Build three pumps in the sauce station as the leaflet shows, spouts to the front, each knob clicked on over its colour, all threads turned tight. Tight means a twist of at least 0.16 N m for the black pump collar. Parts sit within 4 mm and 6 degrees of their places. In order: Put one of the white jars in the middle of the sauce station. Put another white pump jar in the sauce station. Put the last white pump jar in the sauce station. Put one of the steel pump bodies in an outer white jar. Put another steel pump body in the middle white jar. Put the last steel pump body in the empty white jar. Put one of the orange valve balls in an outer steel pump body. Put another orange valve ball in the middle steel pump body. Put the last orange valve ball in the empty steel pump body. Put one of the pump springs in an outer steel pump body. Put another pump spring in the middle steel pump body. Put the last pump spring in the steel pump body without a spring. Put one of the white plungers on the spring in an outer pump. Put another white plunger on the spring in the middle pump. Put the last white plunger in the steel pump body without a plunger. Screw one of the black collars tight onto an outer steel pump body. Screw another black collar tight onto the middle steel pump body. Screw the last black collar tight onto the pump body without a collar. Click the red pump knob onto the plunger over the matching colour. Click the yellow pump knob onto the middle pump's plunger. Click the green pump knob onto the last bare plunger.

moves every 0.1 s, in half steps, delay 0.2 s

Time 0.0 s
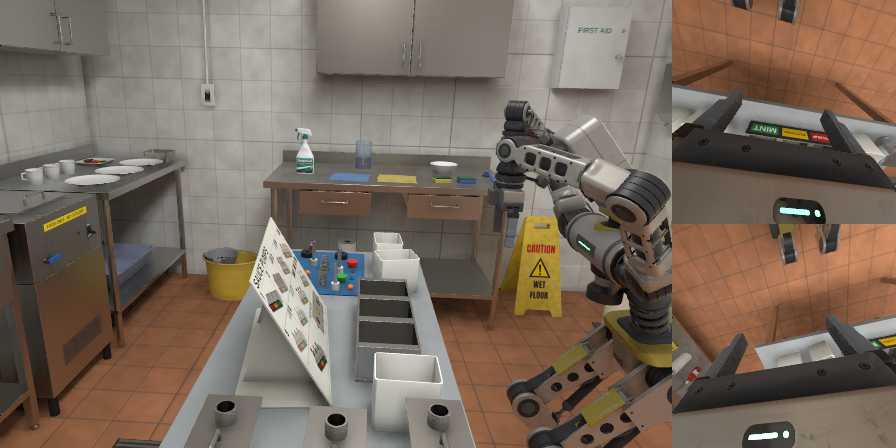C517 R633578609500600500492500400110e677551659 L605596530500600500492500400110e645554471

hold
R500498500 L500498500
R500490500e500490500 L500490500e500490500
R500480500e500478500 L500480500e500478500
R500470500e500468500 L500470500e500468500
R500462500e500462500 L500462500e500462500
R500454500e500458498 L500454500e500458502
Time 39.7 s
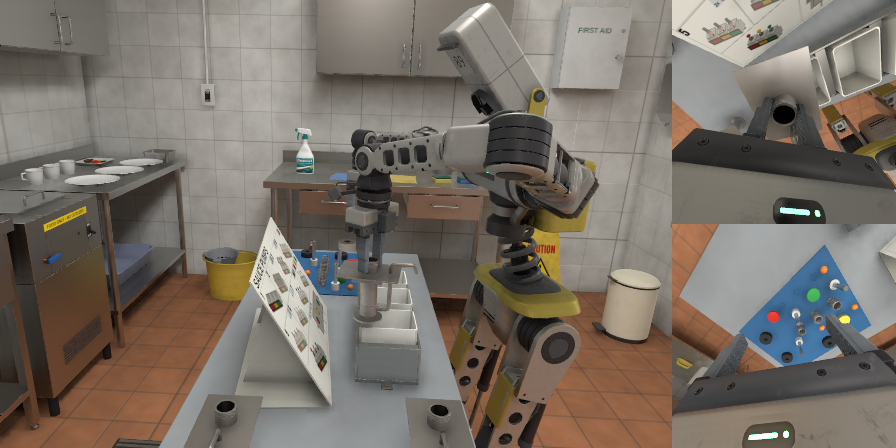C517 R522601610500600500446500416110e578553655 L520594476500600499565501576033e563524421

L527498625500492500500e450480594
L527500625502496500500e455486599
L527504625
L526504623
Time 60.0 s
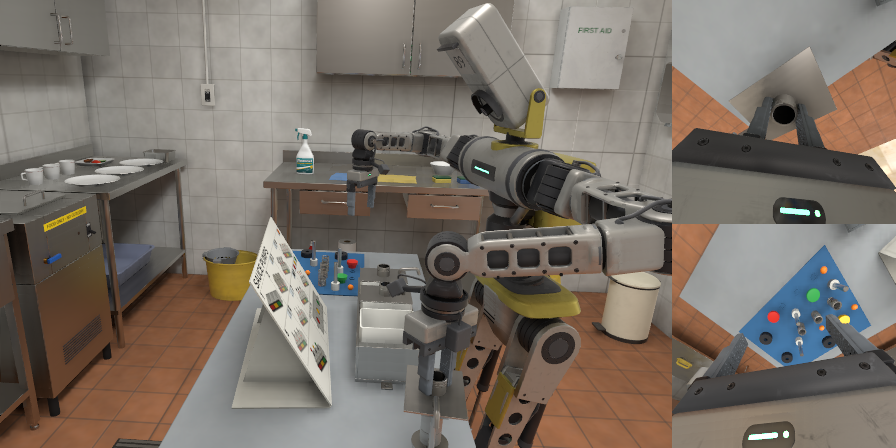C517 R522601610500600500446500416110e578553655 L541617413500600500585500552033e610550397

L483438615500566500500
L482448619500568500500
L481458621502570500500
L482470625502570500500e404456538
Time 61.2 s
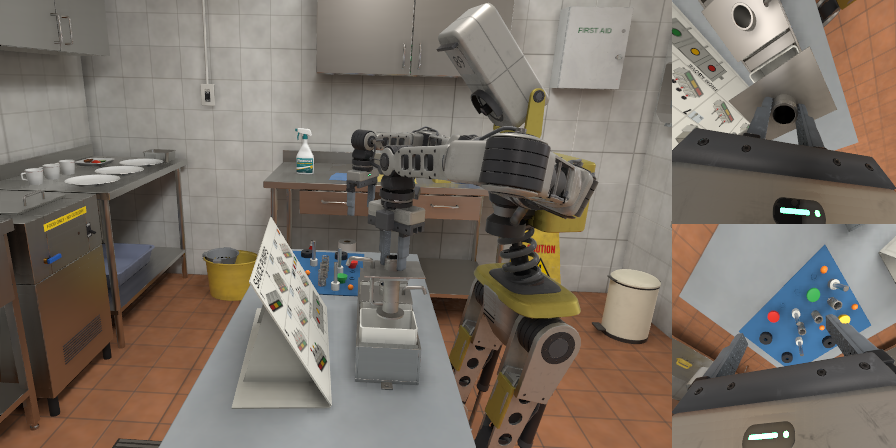C517 R522601610500600500446500416110e578553655 L531597482501600499568499427033e562532418

hold
hold
L500514498
L500530498
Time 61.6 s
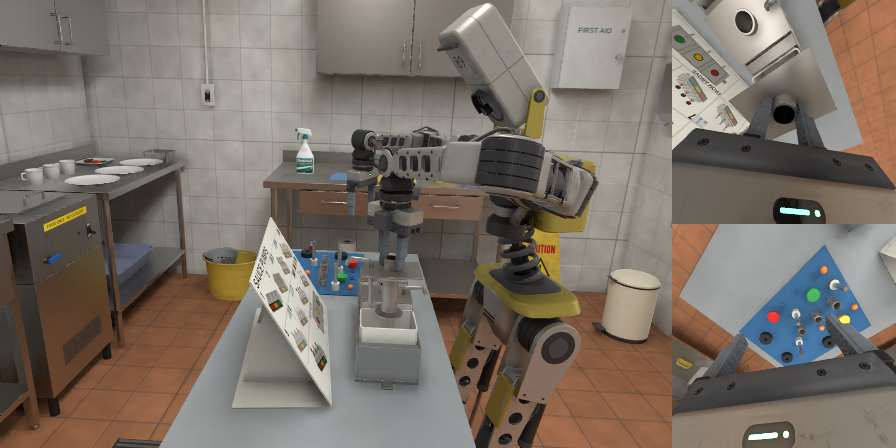C517 R522601610500600500446500416110e578553655 L531597483500600500567500426033e562532418

L500542500
L500544500
L500544500
L500544500
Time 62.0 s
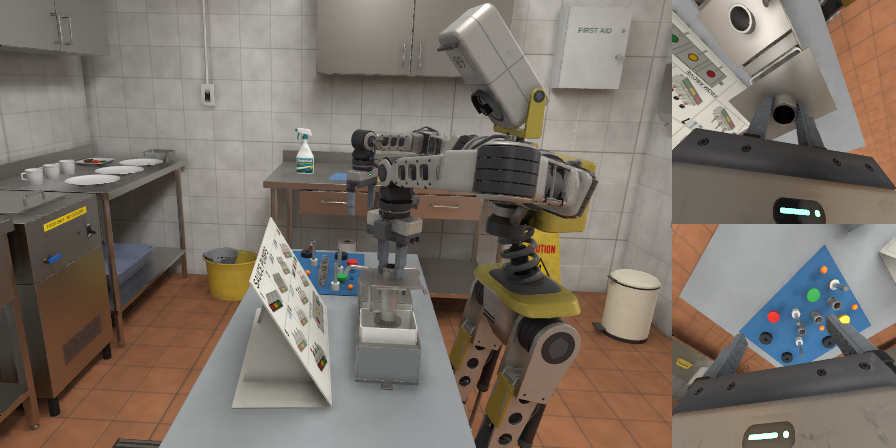C517 R522601610500600500446500416110e578553655 L531603482500600500567500426033e561535418

L500546500e492518502
L500546500e491514506
L500544500
L500542500
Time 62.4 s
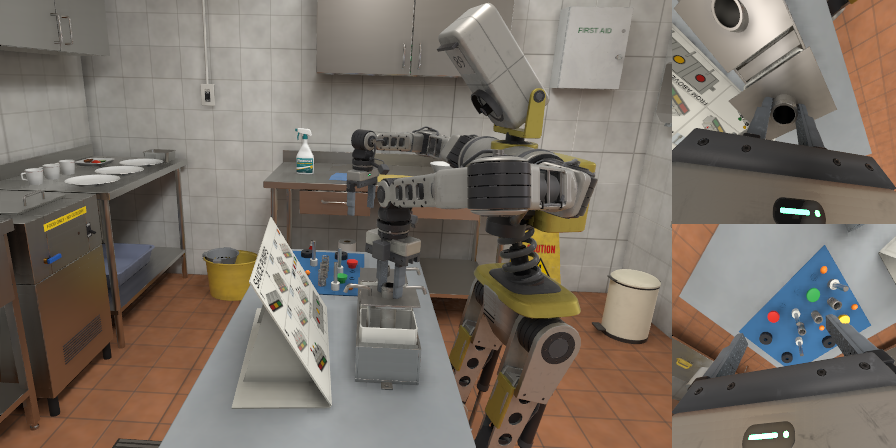C517 R522601610500600500446500416110e578553655 L531614482500600500567500426033e559540419

L500534500
L502524500
L500512500
L500504500500500500517
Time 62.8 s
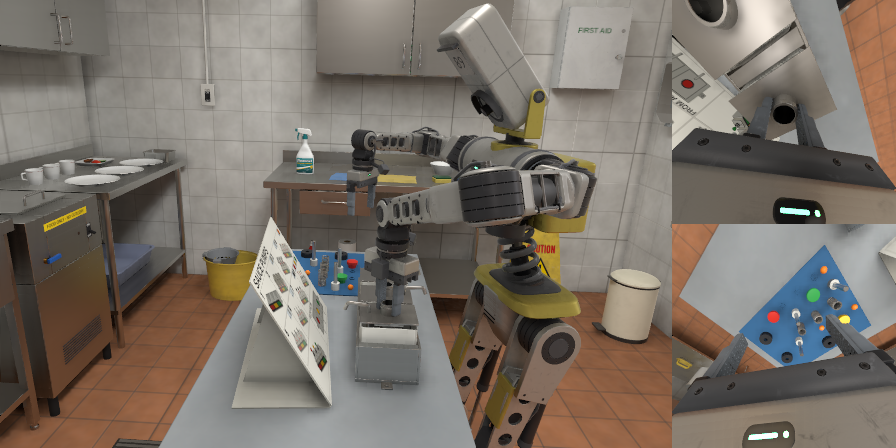C517 R522601610500600500446500416110e578553655 L531623482500600500567500426033e557544420

hold
hold
hold
hold
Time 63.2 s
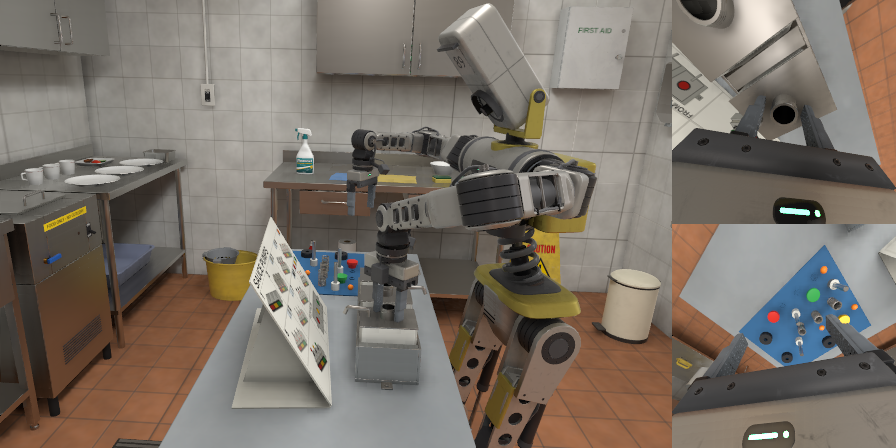C517 R522601610500600500446500416110e578553655 L531625482500600500567500426050e557545420

hold
L500500500500500500476
hold
hold
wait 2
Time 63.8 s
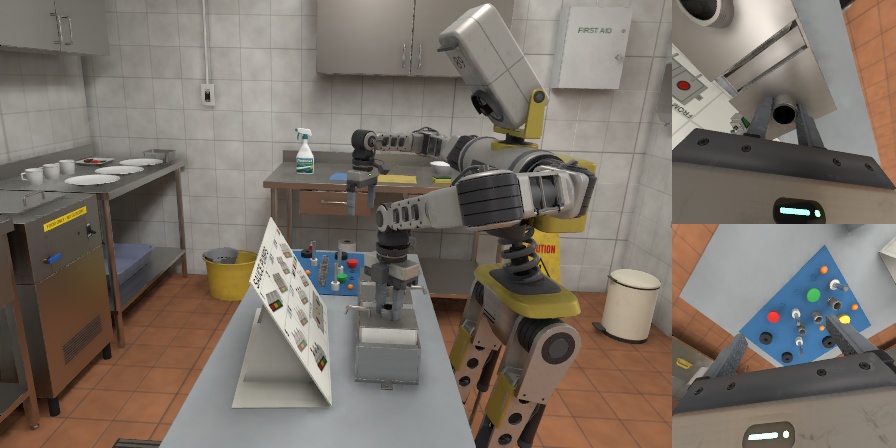C517 R522601610500600500446500416110e578553655 L531625482500600500567500426033e557545420

hold
L500476500500500500490
L500448500
L498418502500500502500
L500400502500498502500
L500398500500490500500e519448496
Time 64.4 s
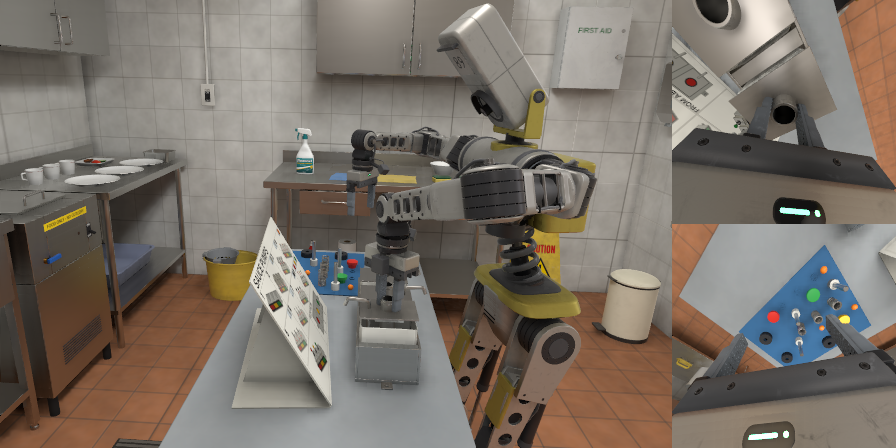C517 R522601610500600500446500416110e578553655 L531618482501600500567499426033e558543419

L500410500500476500500e518450498
L500440500500450500500
L500472500500426500500
L500490500500416500500
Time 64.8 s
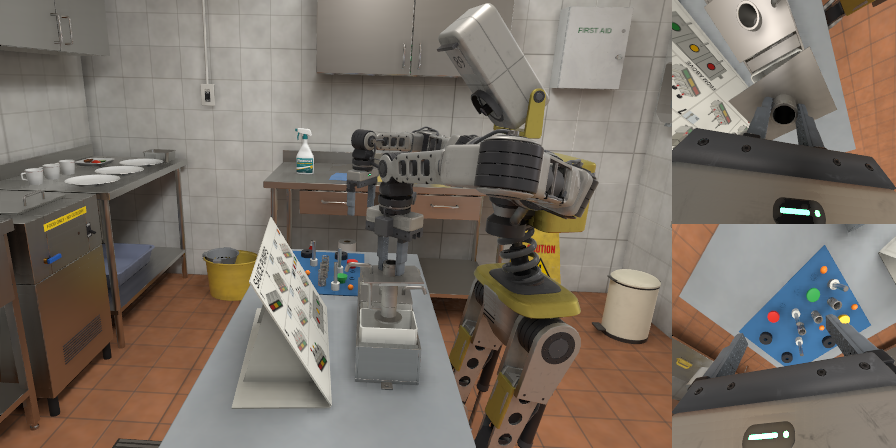C517 R522601610500600500446500416110e578553655 L531598482500600500577500436033e562533418

L500496502500416500500
L500498502500416502500e503484503
L500498500500414502500
L500498500500414500500
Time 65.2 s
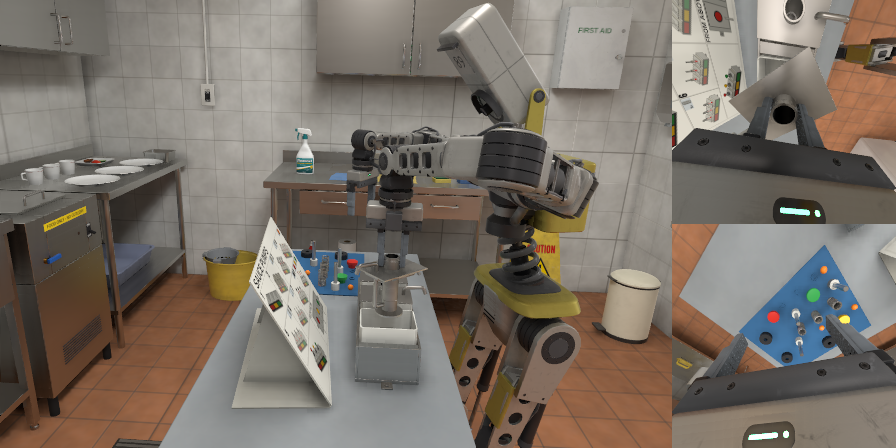C517 R522601610500600500446500416110e578553655 L531596482500600500600500493033e562530418

L500498500500414500500
L500498500500414500500e503484505
L502498502500414500500
L500498500500414500500
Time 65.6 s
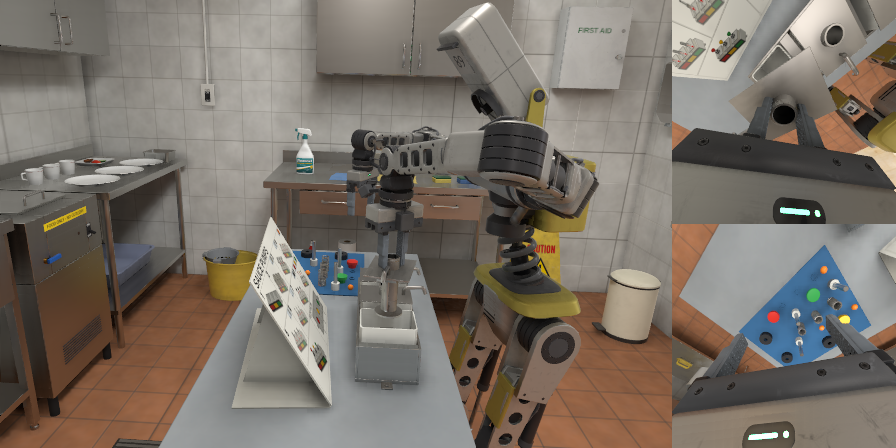C517 R522601610500600500446500416110e578553655 L531596482500600500583500555033e563528419

L500500500500416500500
L500500500500414500500e501486506
L500498502500414500500
L500498502500414500500
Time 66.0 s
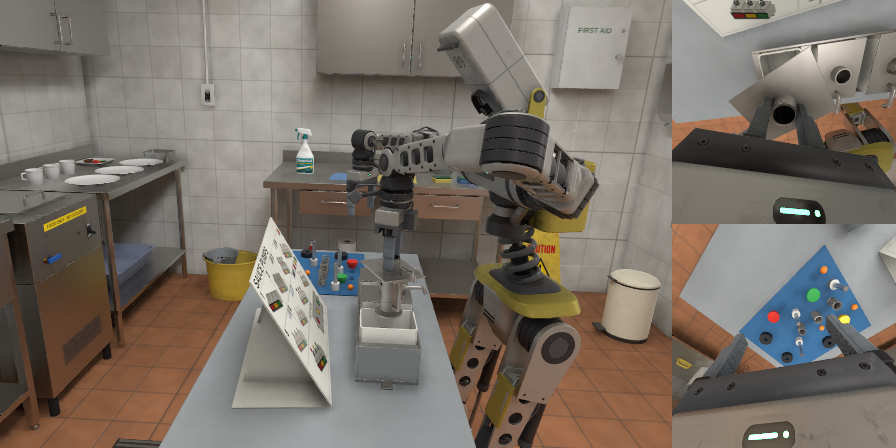C517 R522601610500600500446500416110e578553655 L531597482500600500533500594033e563525420

L500498500500414500500e502484508
L500498498500418500500
L500498500500422500500
L502500500500438498500
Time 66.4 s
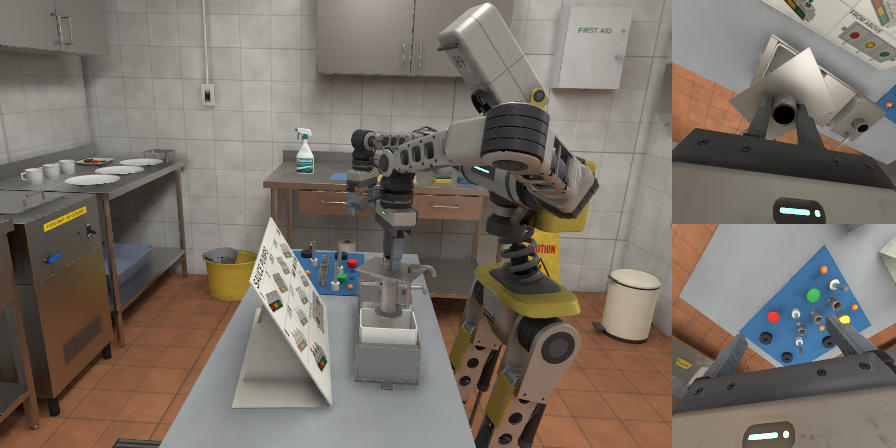C517 R522601610500600500446500416110e578553655 L531597482500600500469500595033e564522421

L500498500500458500500
L500498500500478500500
hold
hold
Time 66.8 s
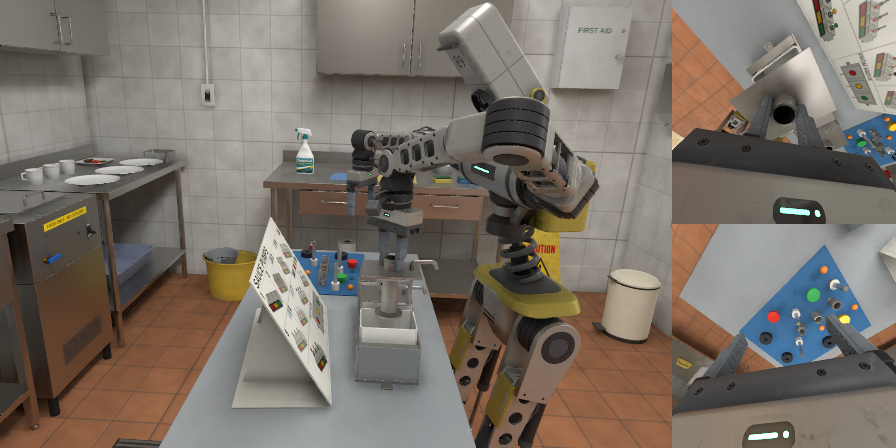C517 R522601610500600500446500416110e578552655 L531597482500600500434500575033e564520422

L500512500500500500500
L500530500e491506506
L500540498
L498542500
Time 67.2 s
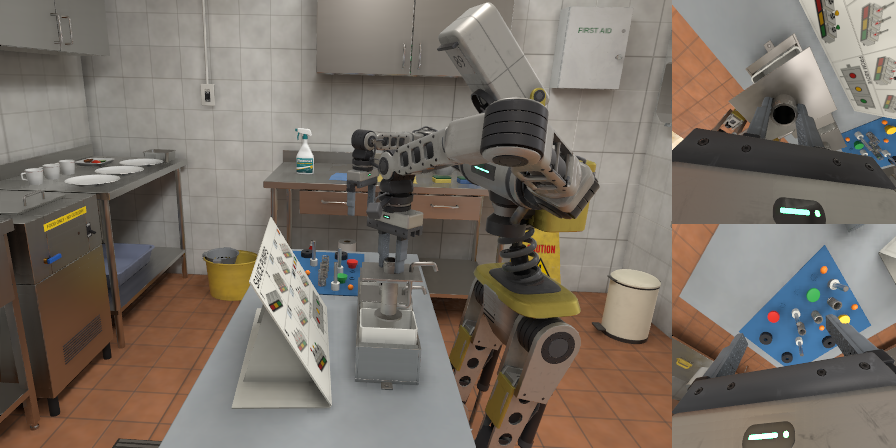C517 R522601610500600500446500416110e578552655 L531600482500600500433500574033e563521422

L500544500
L500546500
L500546500
L500544500
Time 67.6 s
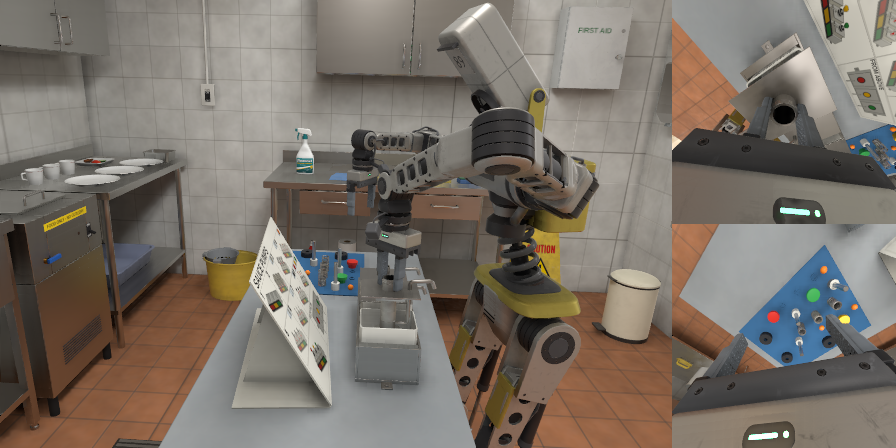C517 R522601610500600500446500416110e578553655 L531610482500600500433500574033e560524423

L502544500
L502542500
L500534500
L500524500
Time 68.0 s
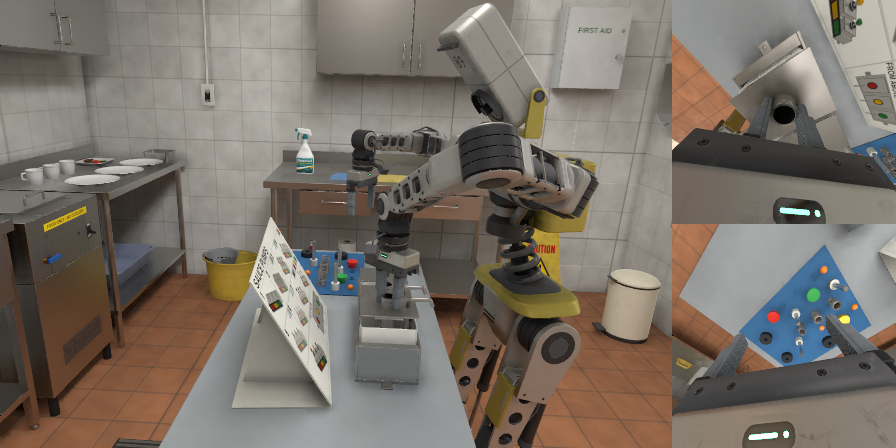C517 R522601610500600500446500416110e578553655 L531620482500600500433500574033e557529424

L500512500
L502504500500500500517
hold
hold
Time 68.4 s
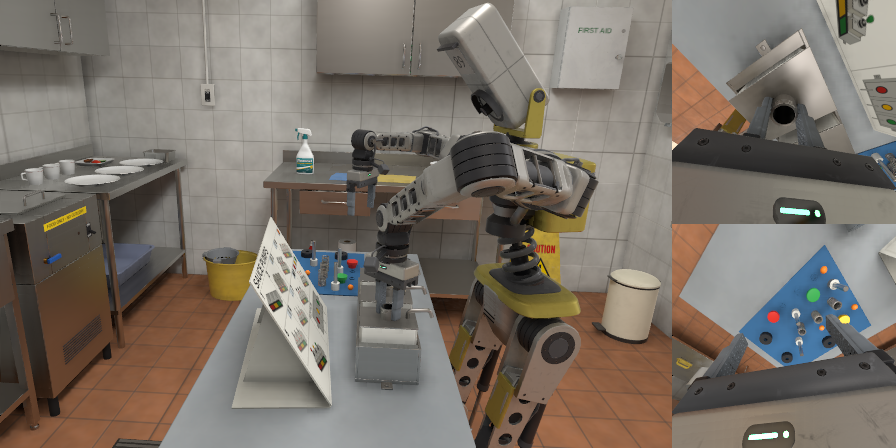C517 R522601610500600500446500416110e578553655 L531625482500600500433500574033e555533425

L500500500
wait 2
R483510488500502500460 L500476500
R463524474500506500460 L502448498
R439538459500512500460 L504422481
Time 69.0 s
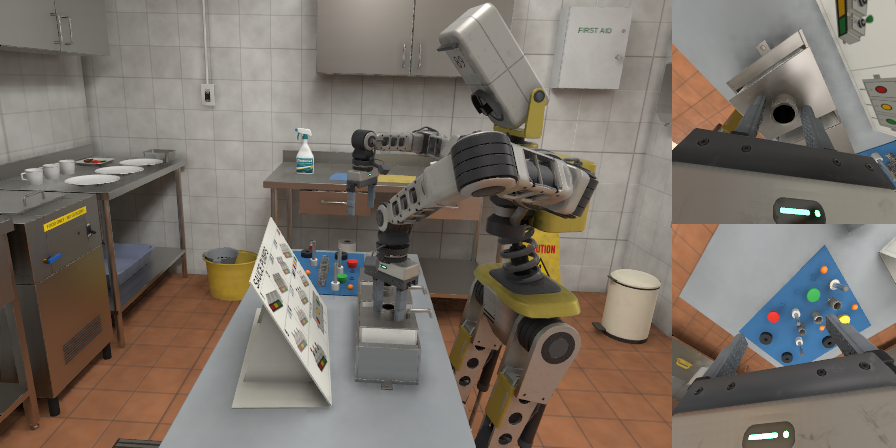C517 R521602610500600500445500416110e578553655 L531625482500600500433500574050e555533425

R424548448500514500464 L511412458
R414554440500516500500 L522428425
R409558435498518500500e393474436 L534454398500500500540
R407558433498518502500e397486425 L541474382500500498540e619544419
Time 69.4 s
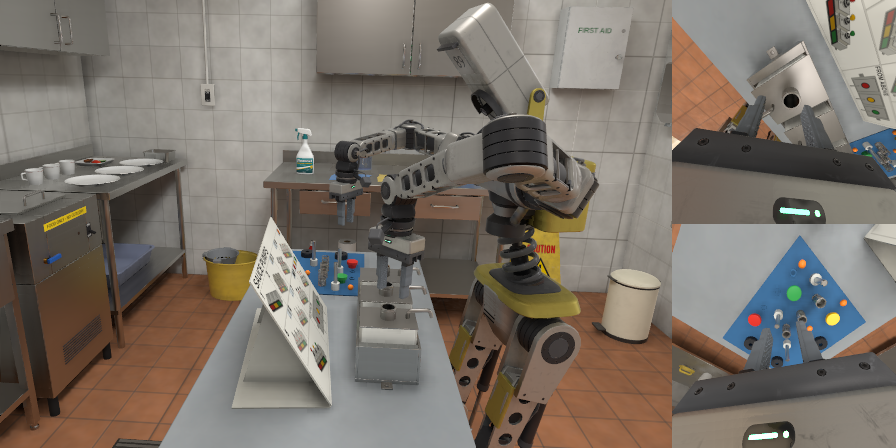C517 R507611600501600500438501421034e562546650 L532608476499600500433500574050e563526419

R408556437500516502500e405502419 L546484377500500498540e629566427
R414554440500516502500e418514420 L548492376498500498520e633578443
R422548446498514502500e433520423 L548496380
R442536460498510502500 L545498385
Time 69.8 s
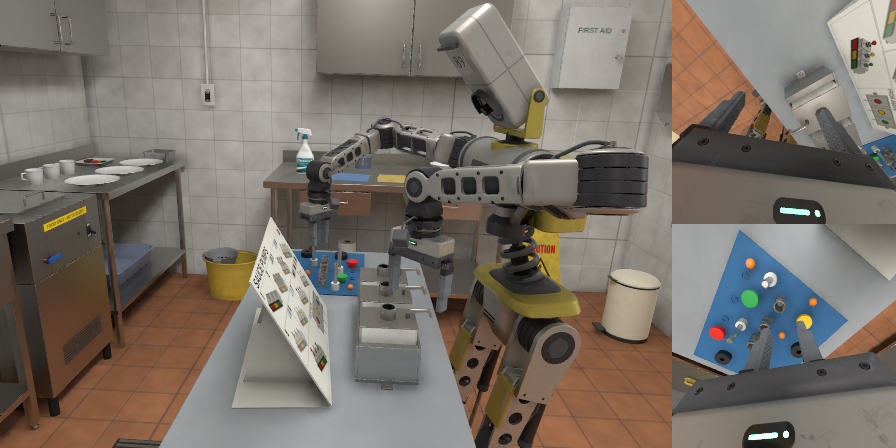C517 R488623586501600501429501430034e540543634 L541602451499600501433499574110e589534402

R461524474498508502500 L542500396
R478512486 L533500421
L521500448
L510500473
